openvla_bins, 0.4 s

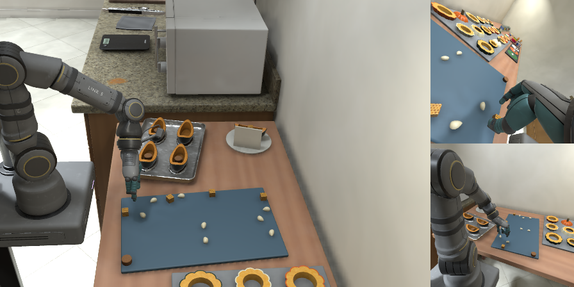R -212 129 1200, 2 81 58, -3 58 -81, 21, tips 13 16 104, 12 63 106, 5 36 62. Base. Camera 1746, 5 -82 -58

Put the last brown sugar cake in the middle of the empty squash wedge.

125 173 65 127 136 128 67 128 128 128 128 128 128 128 128 128 128 128 128
